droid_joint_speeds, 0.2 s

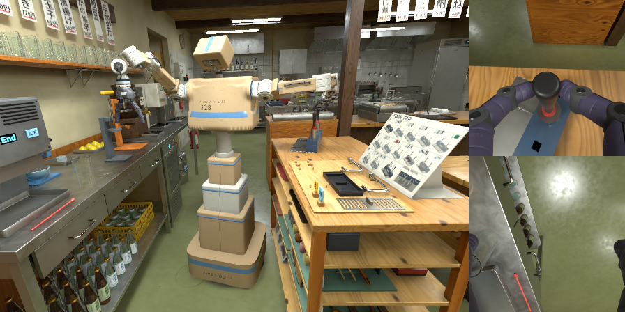R joints 129 6 -143 50 -83 58 29, 488 -283 1139, 0 0 -100, 0 100 0, 126, tips 0 -74 146, 0 74 147. L joints 127 80 53 90 44 25 15, -375 581 1083, -72 -26 -64, -34 94 0, 18, tips 0 17 145, 0 -17 146. Torso joints 528. Base. Camera 1408 522 1296, -91 -29 -30, -29 96 -4

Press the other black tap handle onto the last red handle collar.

[0.00, 0.00, 0.00, 0.00, 0.00, 0.00, 0.00, 0.00, 0.000, 0.000, 0.000, 0.000, 0.000, 0.000, 0.01, -0.01, 0.08, 0.00, -0.08, 0.01, 0.00, 0.98, 0.000, -0.010, -0.007, 0.000, 0.013, -0.013, 0.000, 0.000, 0.000, 0.00]
